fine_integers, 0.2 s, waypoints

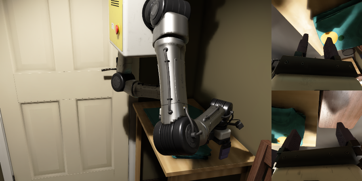R 256 -269 869, 0 0 -100, 17 -98 0, 94. L 144 -87 869, 0 1 -100, 71 -70 0, 42. Base. Camera -281 -966 1438, 26 89 -37, 96 -27 2
25622,-26864,86933,31256,2744,-13,9400,14406,-8670,86894,-28969,-12050,-72,4246,0,0,0

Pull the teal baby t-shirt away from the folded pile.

25566,-26866,86928,31260,2745,-25,9400,14344,-8671,86883,-28969,-12046,-67,4246,-22,3,761
